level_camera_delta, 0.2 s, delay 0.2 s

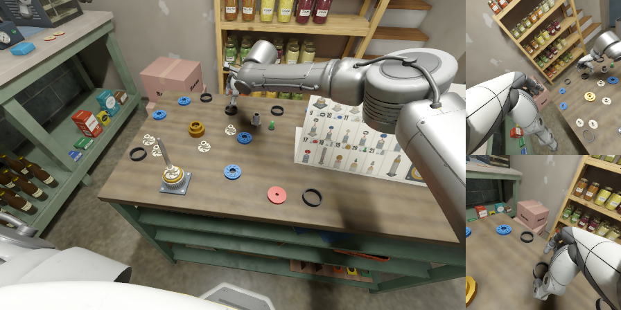R -16 439 651, -31 95 -5, -13 1 99, 40, tips 13 12 129, 17 90 131, 7 47 80, -11 43 71. L -324 98 456, 0 100 0, -28 0 -96, 104, tips 9 10 133, 25 -112 135, 6 -113 135, -11 -113 131. Base. Camera 512, 0 76 65, 100 0 0

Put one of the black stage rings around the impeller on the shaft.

R507539517501501500501t500500500m500500500r500500500 L500500500 B500500500
